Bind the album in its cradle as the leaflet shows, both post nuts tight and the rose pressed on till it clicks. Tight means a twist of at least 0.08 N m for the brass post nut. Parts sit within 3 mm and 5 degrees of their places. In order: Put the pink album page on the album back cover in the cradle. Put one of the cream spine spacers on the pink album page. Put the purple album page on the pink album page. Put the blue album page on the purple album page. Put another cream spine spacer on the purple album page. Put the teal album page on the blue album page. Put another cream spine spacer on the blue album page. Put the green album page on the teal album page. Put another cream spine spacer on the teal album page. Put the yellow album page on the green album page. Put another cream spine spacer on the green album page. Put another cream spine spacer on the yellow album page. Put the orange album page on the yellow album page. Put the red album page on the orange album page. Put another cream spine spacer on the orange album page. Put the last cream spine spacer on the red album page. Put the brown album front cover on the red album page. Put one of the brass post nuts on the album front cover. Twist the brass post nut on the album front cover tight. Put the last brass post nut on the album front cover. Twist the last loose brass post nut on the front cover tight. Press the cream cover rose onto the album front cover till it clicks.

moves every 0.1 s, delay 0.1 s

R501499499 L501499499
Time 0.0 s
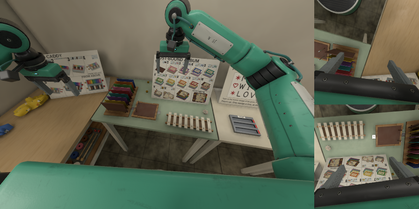C550 R517575360500600499400500506110e597554326 L401581330500600500400500505110e345565267

R496501496501503501500e500499500 L503501503501497500500
R489505492502507503500e502494499 L506504509501493500500
R482510489504511505500e504489498 L509508515502488499500e504502512
R477513487505514507500e503489498 L512510520503484499460
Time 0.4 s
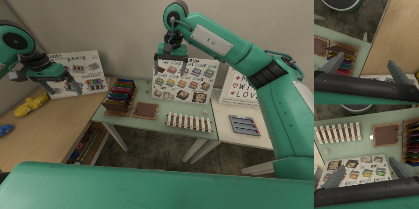C550 R515576359498600501401498511110e598553326 L402583332500600500400500499110e346566269

R474513485505516508500 L513510523503482499460e507504518
R474514484505516508500 L513512523503482499460e507502517
R473514485505516508500 L513512524504482499460e509503519
R473514485505516508500 L513511524504482499469e511508521
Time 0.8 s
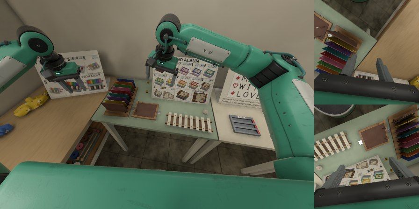C550 R502583352488599511408485536110e598551326 L408588343501600505405502470039e349567276

R473514484505516508500 L512511524503482499500e511509520
R474514484505516508500 L513512523503482499500
R474514485505517508500 L513512523504482499500
R474513485505517508500 L513511523504482499500
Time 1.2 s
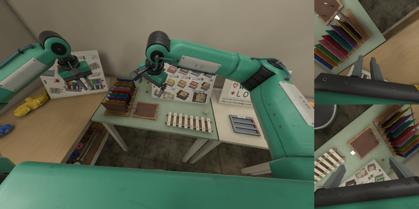C550 R490590346481596522422472556110e593555328 L413594354500600509417505445018e353570284

R474513485505516508500 L512511523503482499500
R475513485505516507500 L512511523503482500500
R475513485505516507500 L512511523504482500500
R475514485505516508500 L512511523504482499500
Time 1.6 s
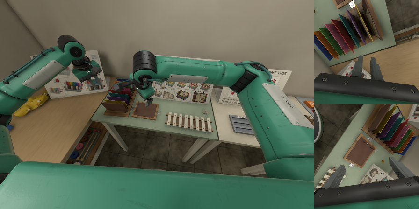C550 R478596339478591534442459571110e584559330 L418600365497599514435509424018e359574293

R479511486505514507500 L513511523504482499500
R485508489504510505500 L513511523503482499500
R491504493502506503500 L513511523503482499500
L512511524504482499500
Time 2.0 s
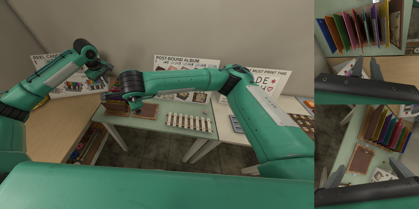C550 R470601334477587544460450577110e573563331 L423605376495598517459513410018e366578300

L512511523504483499500
L512511522503483500500e518505516
R501499499 L510513516503486500500
L506514506502491500500
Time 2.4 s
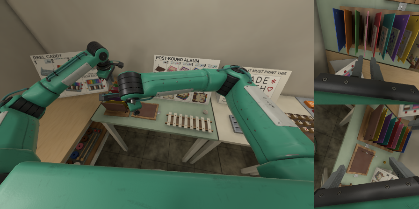C550 R469601334478587544461450578110e572563331 L427611385491598519481517403018e373582308

L502511498501495500500
L501504498
hold
hold
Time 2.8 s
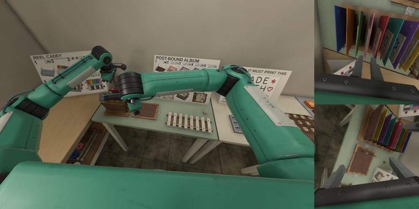C550 R469601334478587544461450577110e572563331 L428615387489597520490519402018e375584308

hold
hold
L500498498
R501499498 L501497497
hold
